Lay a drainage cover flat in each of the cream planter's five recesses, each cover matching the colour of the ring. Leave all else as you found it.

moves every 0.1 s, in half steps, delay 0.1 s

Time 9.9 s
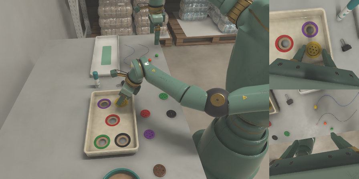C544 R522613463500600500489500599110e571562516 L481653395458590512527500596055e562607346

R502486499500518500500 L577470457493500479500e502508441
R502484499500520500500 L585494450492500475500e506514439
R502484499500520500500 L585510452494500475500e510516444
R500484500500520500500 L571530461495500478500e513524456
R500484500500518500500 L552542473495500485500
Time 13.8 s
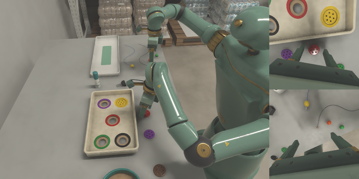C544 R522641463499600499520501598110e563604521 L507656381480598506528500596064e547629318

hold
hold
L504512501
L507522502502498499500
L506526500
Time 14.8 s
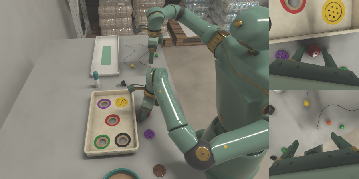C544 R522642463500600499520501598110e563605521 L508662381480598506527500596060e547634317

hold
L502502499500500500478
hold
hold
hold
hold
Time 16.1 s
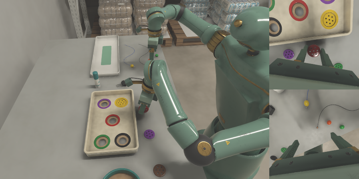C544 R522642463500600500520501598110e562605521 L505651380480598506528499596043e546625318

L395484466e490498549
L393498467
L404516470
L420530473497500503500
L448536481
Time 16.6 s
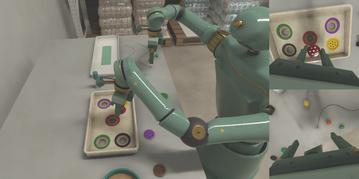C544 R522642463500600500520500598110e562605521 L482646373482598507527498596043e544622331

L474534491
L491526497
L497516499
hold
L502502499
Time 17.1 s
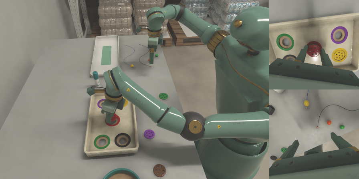C544 R522642463500600500520501598110e562605521 L472655370480598506527500596043e544623336

hold
hold
hold
L503506501
L501514502
L501516502
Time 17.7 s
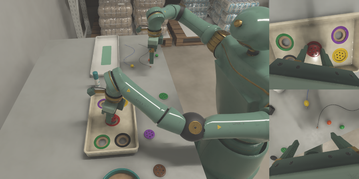C544 R522642463500600499520501598110e563605521 L472655370480598506527500596043e544624336

L501514502
L502510499
hold
L502502499
L502502499500500500512
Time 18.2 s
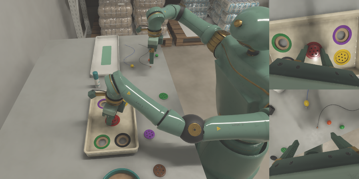C544 R522642463500600499520501598110e562605521 L472659370480598506527500596043e544626335

hold
hold
hold
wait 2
L503486501
L507468502
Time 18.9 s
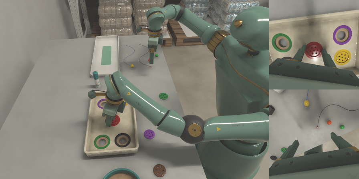C544 R522642463500600500520501598110e562605521 L472659370480598506527500596055e544626335

L528442504
L555430508499500498500
L581448512498500494500
L604476515497500490509
L617494517498500486500
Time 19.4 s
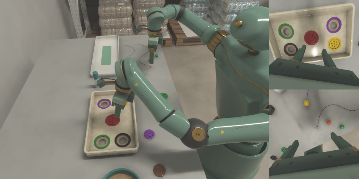C544 R522642463500600499520501598110e563605521 L485646372482598505527500596055e544623329

L621498516497500484500
L621500516497500484500e510450446
L622500516496500482500e511450457
L622500516497500484500e511458469
L619504517498500486500e509470481
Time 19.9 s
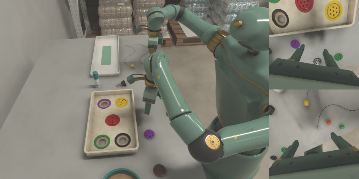C544 R522642463500600499520501598110e562605521 L516646377493600502527500596064e546615315

L605522515498500488500e505490488
L586538513e501514491
L553544508500500494500
L527538504
L511526501
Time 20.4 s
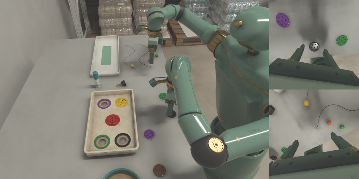C544 R522642463500600499520501598110e562605521 L537654380500600500527500596064e548615311

L504516501
hold
hold
hold
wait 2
L504510499
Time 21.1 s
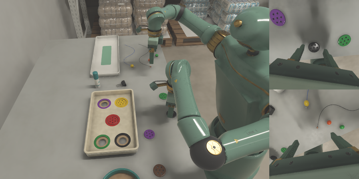C544 R522642463500600500520501598110e562605521 L538657380501600500527499596064e548618311

L508520499
L508526499
L506524500500500500496
L504516499
L502508499
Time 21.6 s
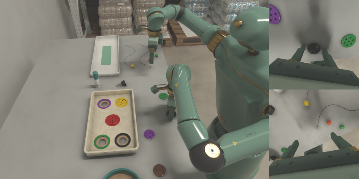C544 R522642463500600499520501598110e562605521 L539662380501600500527500596060e548621310

L502504499
Le501510502
hold
L500500500500500500494
hold
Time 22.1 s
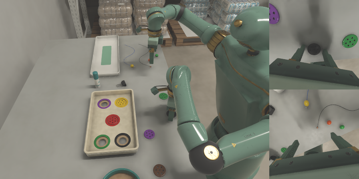C544 R522642463500600499520501598110e563605521 L539663380500600500527499596057e548623310

hold
L502500499500500500478
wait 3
L500500500
hold
hold
L500486500
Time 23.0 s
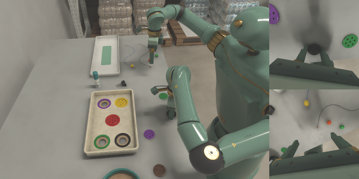C544 R522642463500600499520501598110e562605521 L539663380501600501527499596043e548623310

L500468500
L494442495
L484426488e503442495
L457432472e507456487
L434452456e507476483
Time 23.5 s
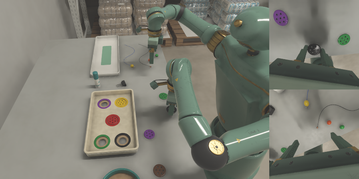C544 R522642463500600499520501598110e562605521 L537652379500600501527499596043e548614310

L420476446e507496481
L415492443e504510486
L412498442e503508491
L412500442e501502497
L412500442497500503500
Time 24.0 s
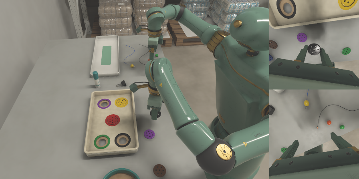C544 R522642463500600500520501598110e562605521 L517646366501600501527498596043e550613306

L412502442
L412504442
L415508445
L429520453498500501500
L447534464e489532531
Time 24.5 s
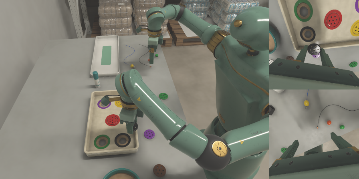C544 R522642463500600500520501598110e562605521 L496646352501600501527499596043e548614310

L468536479e493536519
L486532490
L497520499
L501512502
L500506500
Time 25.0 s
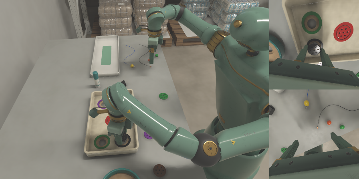C544 R522642463500600500520501598110e562605521 L485654345500600500527500596043e547621314

hold
hold
L503498501
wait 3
L503506501
L503512503
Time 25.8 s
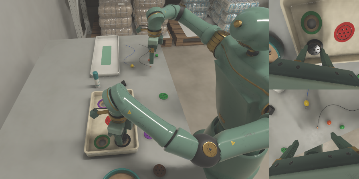C544 R522642463500600500520501598110e562605521 L485655345500600500527500596043e547621314

L503514503
L503514501
L503510501
L502506499
hold
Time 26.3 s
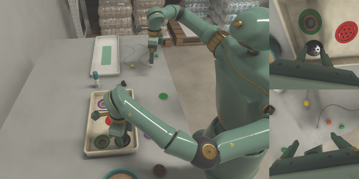C544 R522642463500600500520501598110e562605521 L486659346500600500527500596043e547624314

L500500500500500500512
hold
hold
hold
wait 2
L503486501
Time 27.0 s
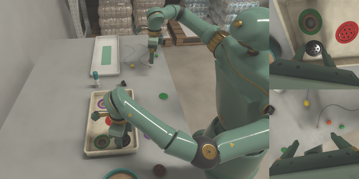C544 R522642463500600500520501598110e562605521 L486659346501600500527500596055e547624314

L505470503501498502500
L516446505502492508500
L530436509505486515509
L547446515505482522500
L560468519503478524500
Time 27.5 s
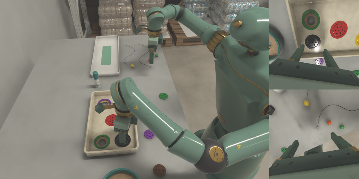C544 R522642463500600499520501598110e562605521 L490648348493600502521500598064e548619309

L570490522504476526500e531508440
L572504521503478524500e530516449
L565524519504482520500
L553540515502486514500
L532542509502492508500
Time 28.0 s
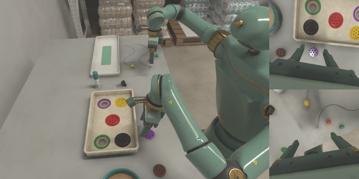C544 R522642463500600499520501598110e563605521 L507649353471596501502500600064e555621295

L516532503
L505520503500500500500
L503512501
hold
hold
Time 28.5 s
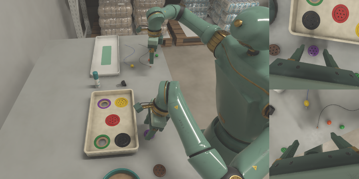C544 R522642463500600499520501598110e563605521 L510656353469595500499500600064e557626293

L502500499
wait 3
L503510501
L507522502
L507526502
L504524501500500500496
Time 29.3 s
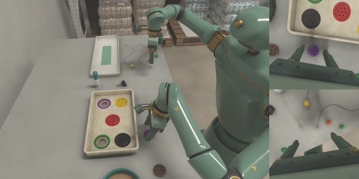C544 R522642463500600499520501598110e563605521 L510658354469595500500500600064e558627292

L503518501
L503510501
hold
hold
L502502499500500500494
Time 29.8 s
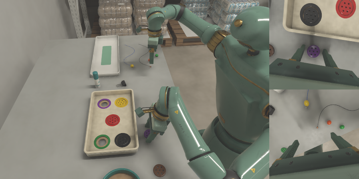C544 R522642463500600500520501598110e563604521 L511662354469595500499500600060e558630292

hold
hold
L500504500500500500478
hold
hold
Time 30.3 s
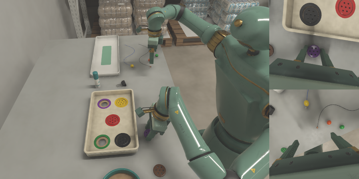C544 R522642463500600499520501598110e563605521 L511662354469595501499499600043e558630292

hold
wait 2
L501488497
L499472498e494482502
L493442504e488464508
L483424514499504503500e481450519
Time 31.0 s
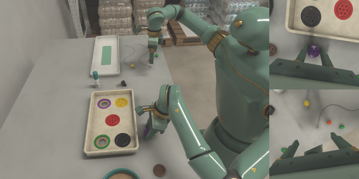C544 R522642463500600500520500598110e562605521 L511659354469595500499499600043e558628292

L462428533499508504500e473458540
L440450550501510508500
L425474562501512510500
L419490568500514513500
L417498568500516515500
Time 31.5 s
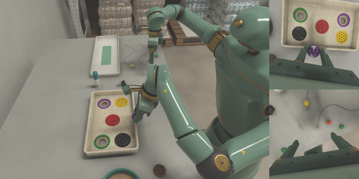C544 R522642463500600500520500598110e563604521 L497645365465594503508500600043e551621304

L417500568501516516500
L419500568503516516500
L419500568502516514500
L419500568502514514500
L421504567502512512500
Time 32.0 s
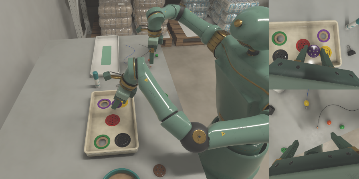C544 R522642463500600500520500598110e562604521 L475645383456589510522500598043e544624327

L432516557503508510500
L447528544502506508500
L466532525
L483528512
L495520504
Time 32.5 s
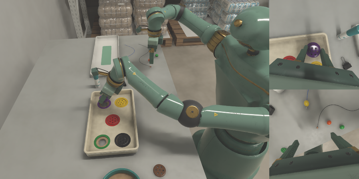C544 R522642463500600500520500598110e562604521 L461650394453587514527499596043e544621347

L500512500
L502506499
hold
hold
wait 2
L497506499
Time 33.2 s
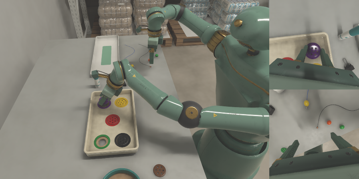C544 R522642463500600499520501598110e563605521 L460654395452587514527499596043e544623347

L496514499
L498518501
L500516500
L500512500
L500506500
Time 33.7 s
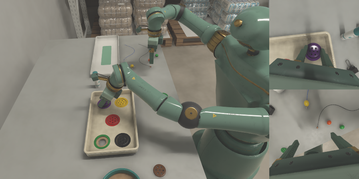C544 R522642463500600499520501598110e563605521 L459658394452587514527499596043e545624348

L502502499
L502502499500500500512
hold
hold
hold
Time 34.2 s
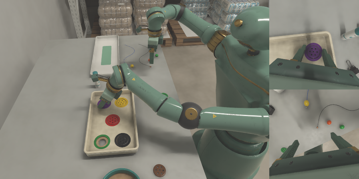C544 R522642463500600500520501598110e563604521 L459658394452586514527499596055e545625348

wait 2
L503486501
L507468502
L525444505497500499500
L549434508499500496500
L576448514498500494500
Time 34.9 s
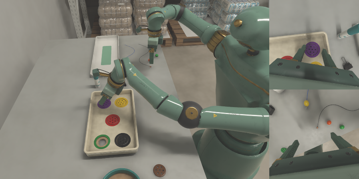C544 R522642463500600499520501598110e563605521 L461652395452587514527500596055e544623347

L596472518497500490509
L607490521496498489500e498514467
L610498522496498487500
L611500519495500485500
L612500521496500482500
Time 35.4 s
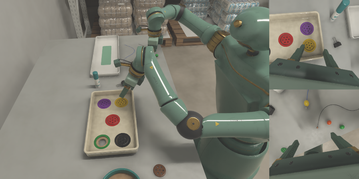C544 R522642463500600499520501598110e562605521 L488645400460591511527500596064e544625338

L612500521496500482500
L612500521496500482500
L611502519495500485500
L609508520496500487500e500468500
L596524518
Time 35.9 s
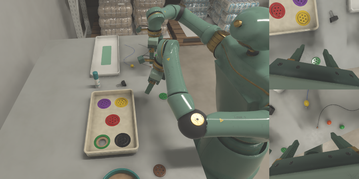C544 R522642463500600499520501598110e562605521 L517645405471595508527500596064e543618334

L574540514499500492500
L545544509
L522538503
L509524501
L504514501
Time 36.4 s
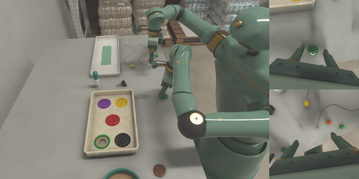C544 R522642463500600499520501598110e562605521 L530655408475597507527500596064e543619335

hold
hold
hold
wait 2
L504512499e501516497
L508522498e502526499
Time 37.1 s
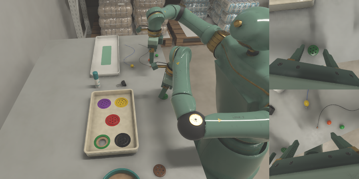C544 R522642463500600499520501598110e562605521 L530656408476597507527499596064e543620335

L508528499
L504524501500500500496
L503518501
L502510499
hold
